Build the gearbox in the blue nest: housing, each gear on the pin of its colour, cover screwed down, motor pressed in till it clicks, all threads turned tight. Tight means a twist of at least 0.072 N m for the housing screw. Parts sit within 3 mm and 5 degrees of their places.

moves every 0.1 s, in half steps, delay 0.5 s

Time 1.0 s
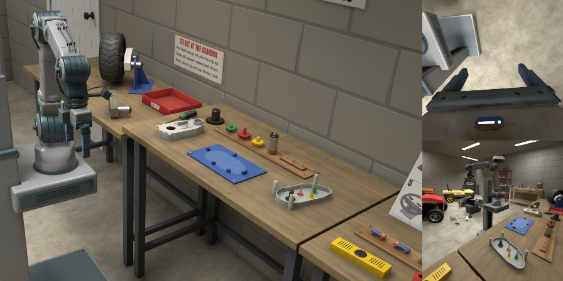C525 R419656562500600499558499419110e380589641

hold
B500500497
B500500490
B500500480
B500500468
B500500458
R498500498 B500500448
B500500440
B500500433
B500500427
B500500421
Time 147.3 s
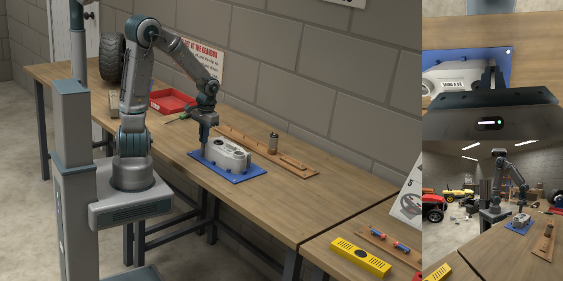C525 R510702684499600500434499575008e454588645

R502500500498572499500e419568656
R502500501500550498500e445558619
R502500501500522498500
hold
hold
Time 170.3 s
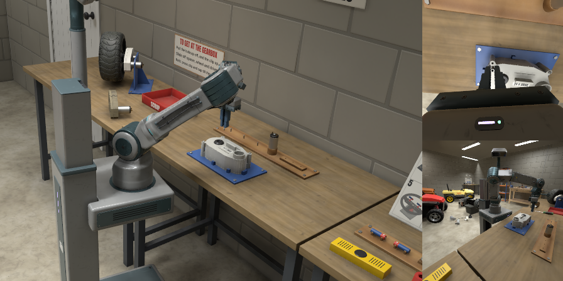C525 R530692701500600501578500437007e518622613

R498534499
R498532499
R500524500
R500518500
R500514500498500500500
R500508500
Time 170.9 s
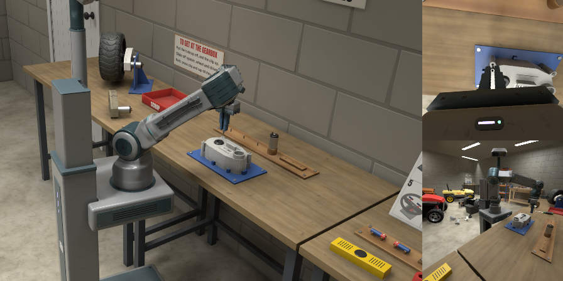C525 R529696700500600501578500437007e519623613

hold
hold
R500506500500542500500e490488502
R500506500500586500500
R500506500500612500500
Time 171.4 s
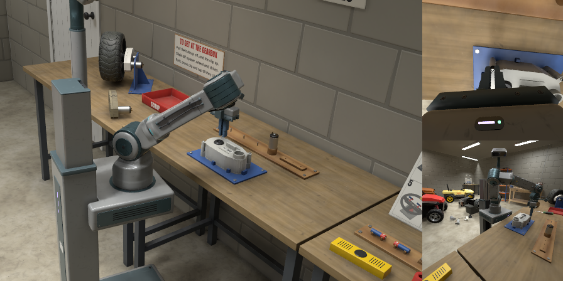C525 R529702700500600500578500437007e521624614

R500506500500614500500e458450523
R500506500500614500500
R500506500500614500500
R500506500500614500500
R500506500500614500500e456460531
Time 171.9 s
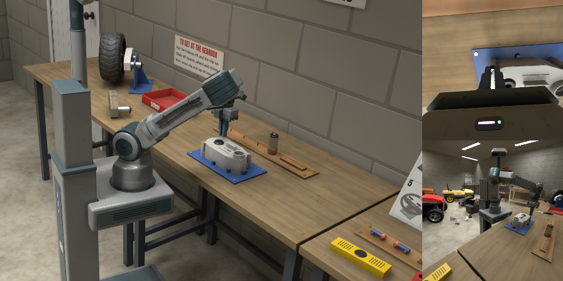C525 R529702700500600500558500419007e518621615

R500506500500614500500
R500506500500614500500
R498506500500614500500
R498506500500614500500
R498506500500614500500
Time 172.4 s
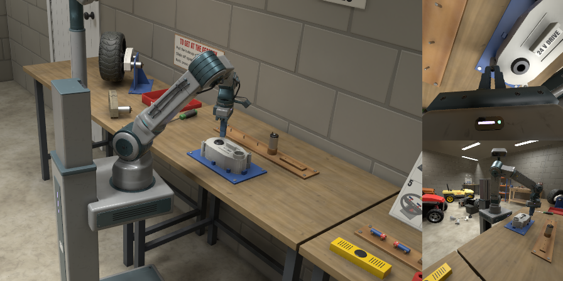C525 R529702700500600500465500406007e507609622

R498506500500606500500
R498506500500570500500
R498506500500530500500
hold
hold
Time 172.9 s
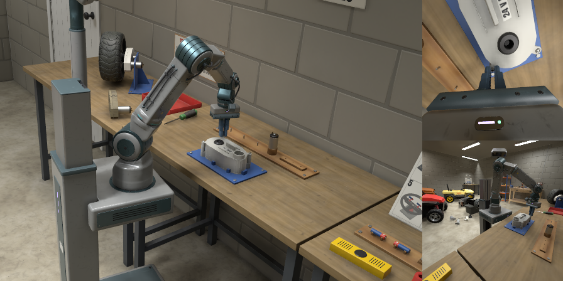C525 R529702700500600500403500476007e496600631

R498506500500454500511
R498506500500408500500
R498506500500380502500
R500502500500378502500
R502500500500380500500
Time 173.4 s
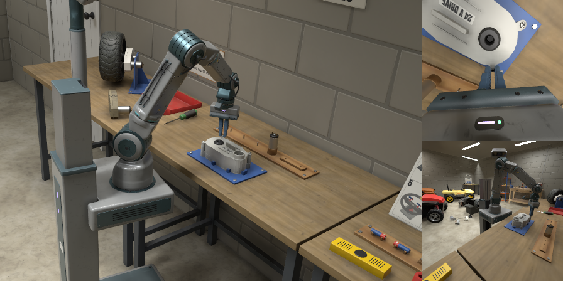C525 R529702700500600500403500526007e491598635

R502500500500380500500
R500500500500380500500
R500500500500380500500
R500500500500380500500e552550467
R500500500500378500500
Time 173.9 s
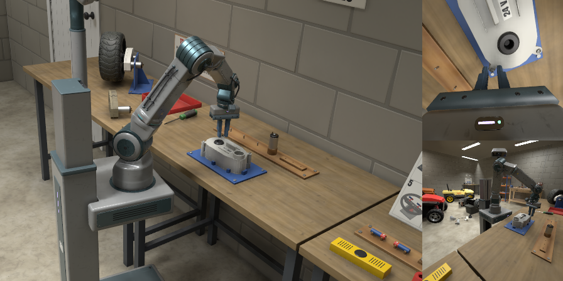C525 R529703700500600500410500456018e498602628

R500500500500378500500
R500500500498380500500e548556478
R500500500498380499500
R502500500500380500500e543560483
R500500498500380500500
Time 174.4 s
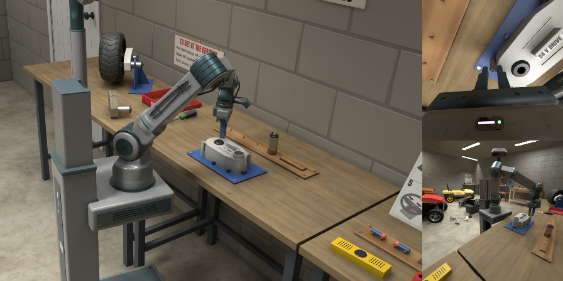C525 R529703700500600500492500400018e511612620

R500500498500380500500e536560489
R500500500500378500500
R500500500500378500500e532558496
R500500500500380500500
R500500500500380498500e527552502
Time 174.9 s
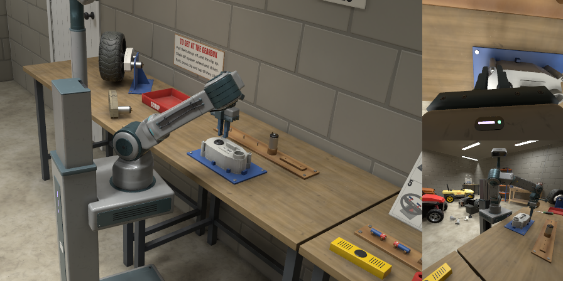C525 R529703700500600500583500444018e522626614

R500500500500380498500e513524503
R500500500498378500500e505508503
R500500500498378500500e496492501
R498500500500380500500
R500500500500380500500e500500500
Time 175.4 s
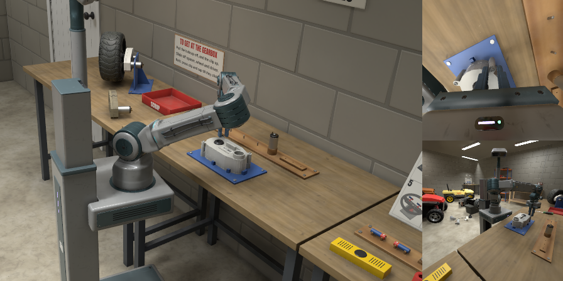C525 R529703700500600501590500543018e530640611

R500500500500378500500e498496499
R500500500500378500500e498496500
R500500500500380500500e501502498
R500500500500380500500e504506499
R500500500500386500500
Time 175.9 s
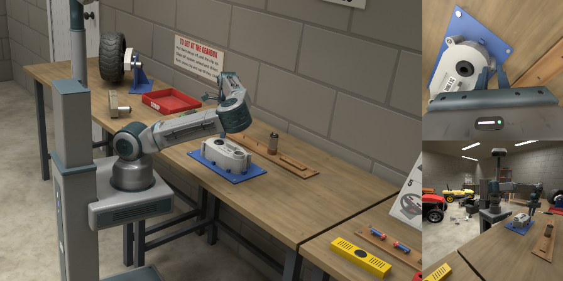C525 R529703700500600500508500600018e532644612

R500500500500424500500
hold
hold
hold
R500500500500500500500
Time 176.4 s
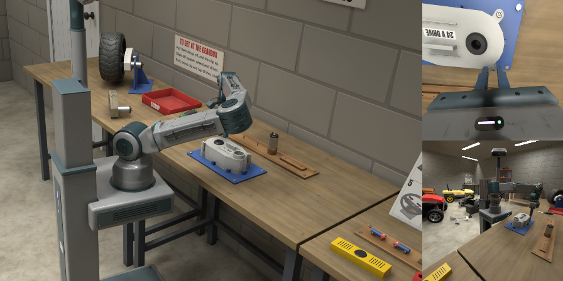C525 R529703700500600500418500557018e532644612

R500500500500524500482
R500500500500570500500
R500500498500606500500e479456499
R500500498500620500500
R500500500500622500500
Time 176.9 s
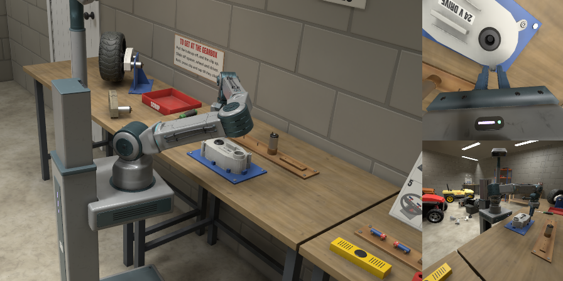C525 R529703700500600500404500527018e533647612

R500500500500622500500e470446505
R500500500500620500500
R500500500500620500500
R500500500500620500500e462444513
R500500500500620500500
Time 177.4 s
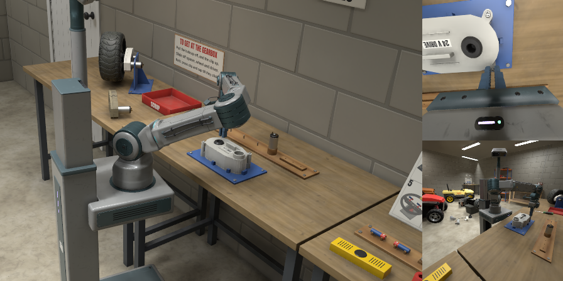C525 R529703700500600500444500583008e530639612

R500500500500620500500
R500500500500622500500
R500500500500622500500
R500500500500620500500
R500502500500620500500
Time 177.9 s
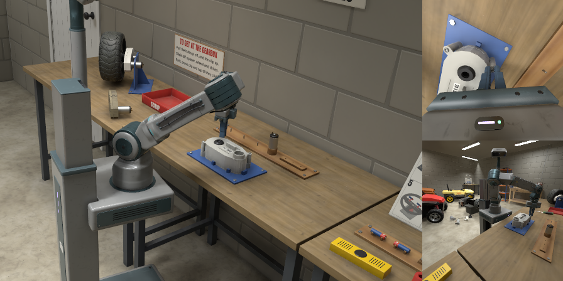C525 R529703700500600500544500590008e521625614

R500502500500620500500
R500502500500620500500
R500502502500620500500
R500502502500622500500
R500502502500622500500
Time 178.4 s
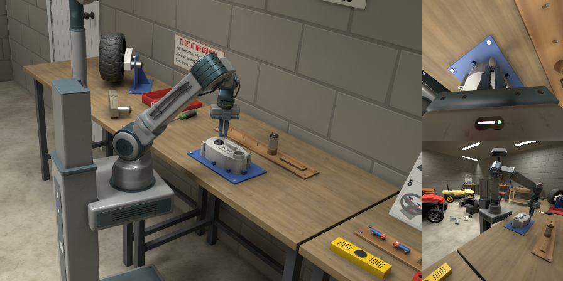C525 R529703700500600501600500507008e510611620

R500502502500620500500
R500502502500620500500
R500502500500620500500e485492514
R500502500500620500500e497498503
R500502500500620500500e501502498
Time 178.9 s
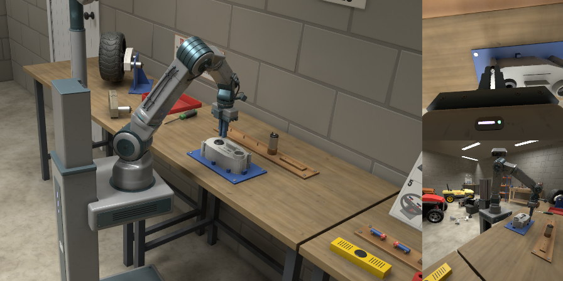C525 R529703700500600500555500417008e498601629

R500502500500620500500e502502500
R500502500500620500500e502500500
R500502500500620500500
R500502500500622500500
R500502500500622500500e483494514
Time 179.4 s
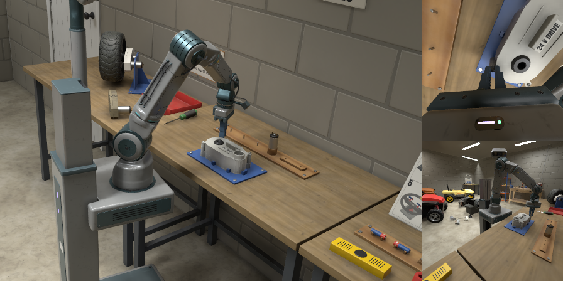C525 R529703700500600500456500410008e492598635

R500502500500596500500
R500502500500550500500
hold
R500502500500502500500
hold
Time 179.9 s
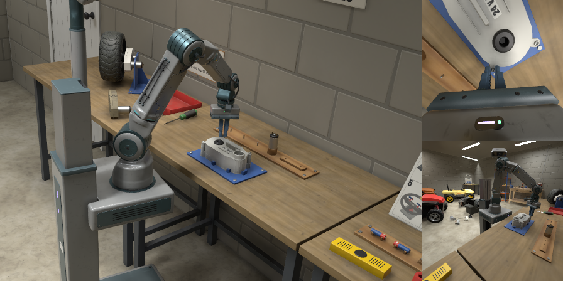C525 R529703700500600500400500494008e490597637

hold
R500502500500452500510
R500502500500404500500
R500502500500378500500
R500498500500378500500
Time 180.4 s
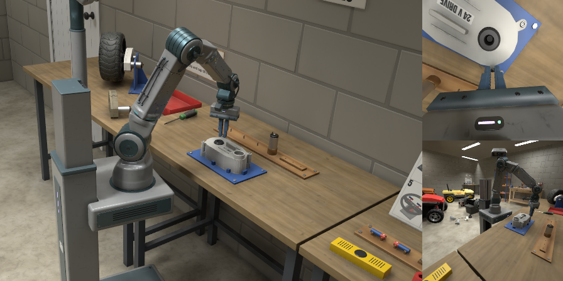C525 R529703700500600500404500527008e488596638

R500498500500380500500
R500500500500380500500
R500500498500380500500
R500500500500380500500
R502500500500380500500
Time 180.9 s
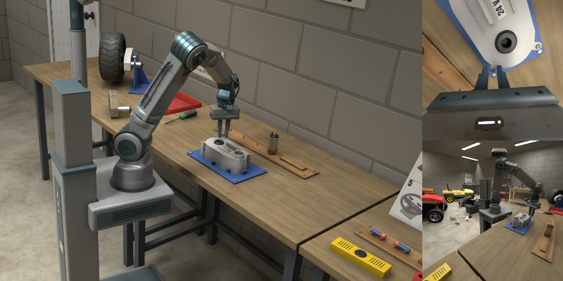C525 R529703700500600500406500466018e493598634

R502500500500380500500
R500500500500378500500
R500500498498378500500e554556468
R500500500498380500500
R500500500500380500500
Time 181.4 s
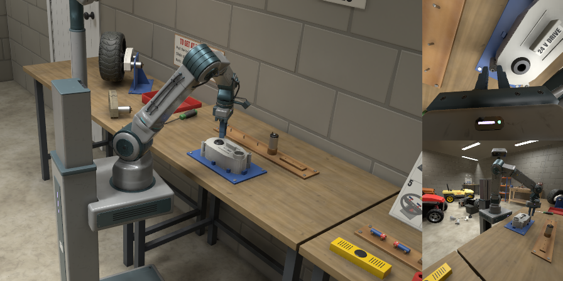C525 R529703700500600500482500402018e503606625

R500500500500380500500e543556481
R500500500500380500500
R500500500500380500500e540558488
R500500500500380500500
R500500500500378498500e534558494
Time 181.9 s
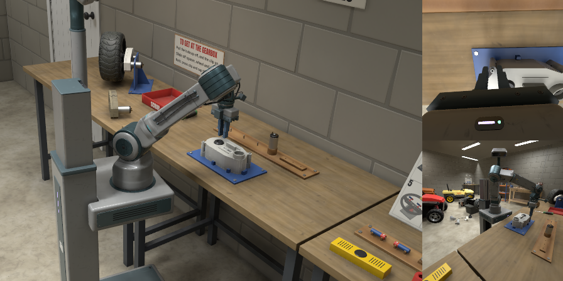C525 R529703700500600500576500435018e516619616

R500502500500378498500
R500500500498380500500e529556499
R500500500498380500500
R500500500500380500500e511520502
R498500500500378500500e504506499
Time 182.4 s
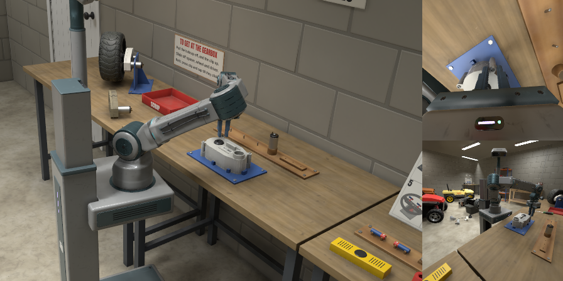C525 R529703700500600501594500533018e526633612

R500498498500378500500e500498500
R500500500500378500500e498498500
R502500500500380500500e498498499
R500500500500380500500e500500500
R500500500500380500500e504508499
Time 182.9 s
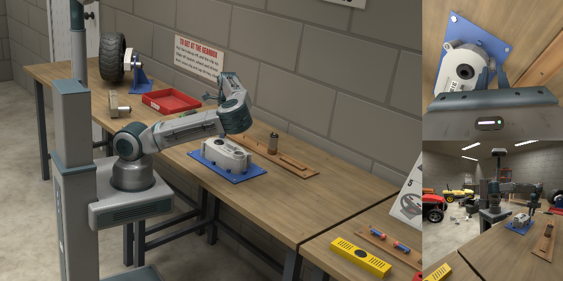C525 R529703700500600500518500598018e532644612

R500500500500386500500
R500500500500424500500
hold
hold
hold
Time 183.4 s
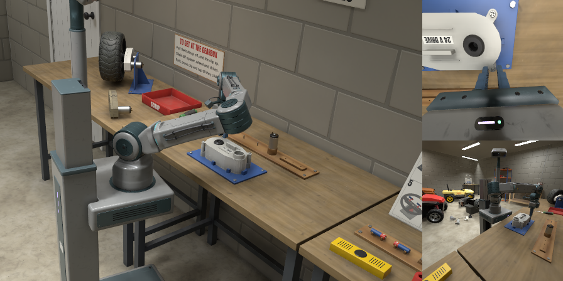C525 R529703700500600500424500565018e532644612

R500500500500546500482
R498500500500592500500
R498500499500620500500e475448500
R498500500500622500500
R502500500500622500500e472450503
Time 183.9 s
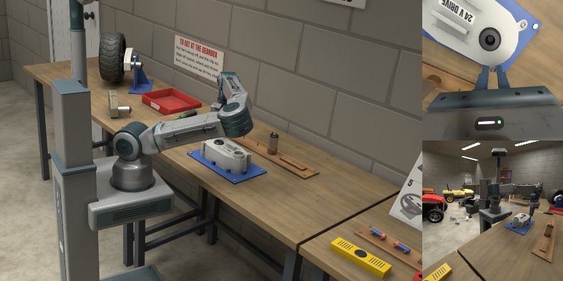C525 R529703700500600500404500526018e533647612

R500500500500620500500
R500500500500620500500
R500500500500620500500e466444512
R500500500500622500500
R500502500500622500500
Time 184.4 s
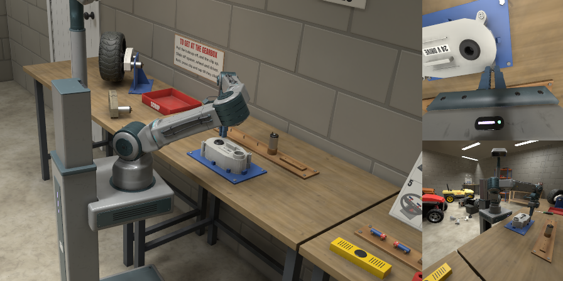C525 R529703700500600500454500589008e529638612

R500502500500620500500
R500502500500620500500
R500502500500620500500
R500502500498620500500
R500502500498620500500
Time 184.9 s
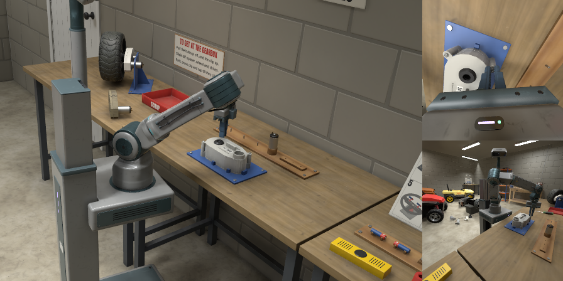C525 R529703700500600500554500584008e521624614

R500502500500620500500
R500502500500622500500
R498502500500622500500
R498502500500620500500
R498502500500620500500
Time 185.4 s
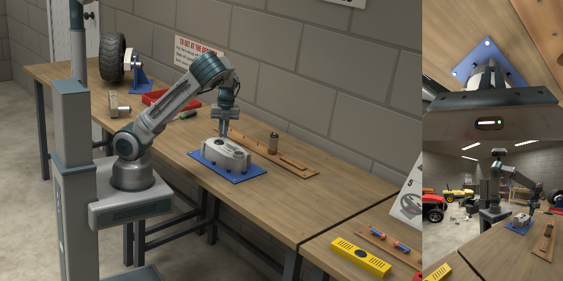C525 R529703700500600500600500496008e509610621

R498502500500620500500
R498502500500620500500e477488522
R500502500500620500500e494498508
R500502500500620500500e500502502
R500502500500620500500e504502499
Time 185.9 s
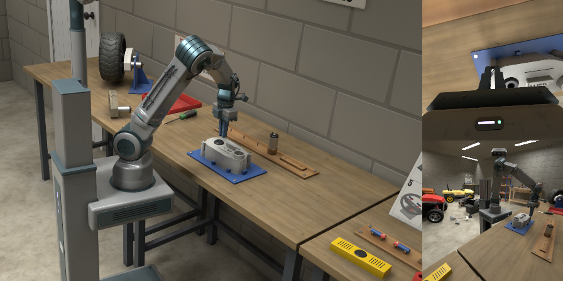C525 R529703700500600501546500411008e497601630

R500502500500620500500e500500502
R500502500500622500500e499498504
R500502500500622500500
R500502500500620500500
R500502500500612500500e487494514
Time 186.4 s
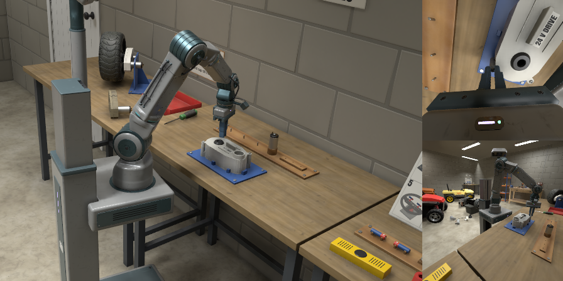C525 R529703700500600500447500415008e492598634

R500502500500574500500
hold
R500502500500506500500
hold
hold
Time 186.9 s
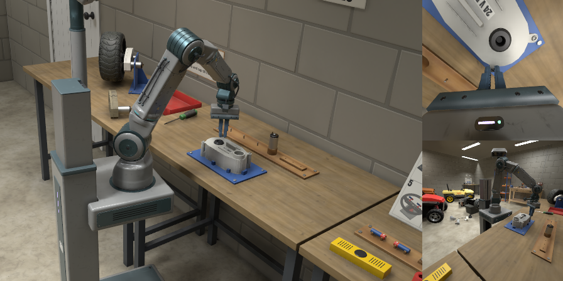C525 R529703700500600500400500504008e489597637

hold
R500502500500452500510
R500502500500404500500
R500502500500378500500
R500500500500378500500
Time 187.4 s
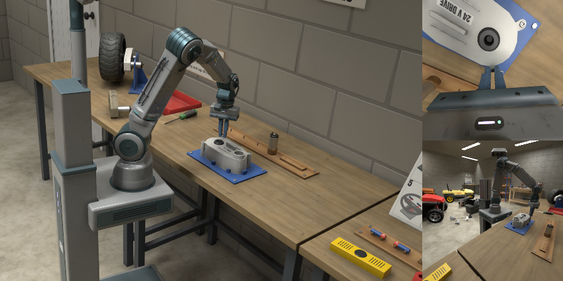C525 R529703700500600500404500527008e489596638

R500498500500380500500
R502498500500380500500
R502500500500380500500
R500500500500378500500
R500500500500378500500
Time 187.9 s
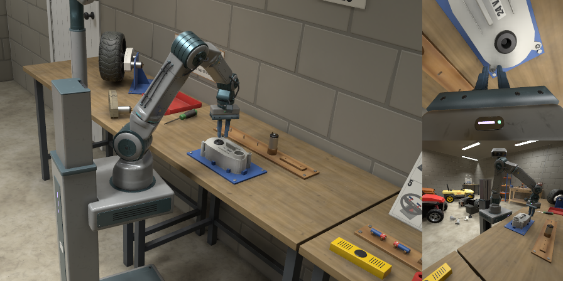C525 R529703700500600500406500466018e493598634

R500500500498380500500
R500500500498380500500
R500500500498380500500
R500500500500380500500
R500500500500380500500e548560476
